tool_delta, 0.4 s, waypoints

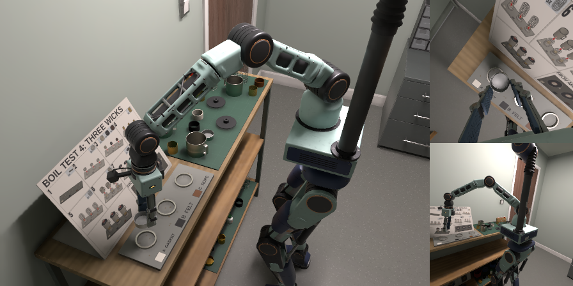R -193 896 690, -7 100 -5, -54 1 84, 48. Base. Camera 1004, 0 67 74, 100 0 0

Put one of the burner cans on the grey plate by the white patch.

R516484540500501499494
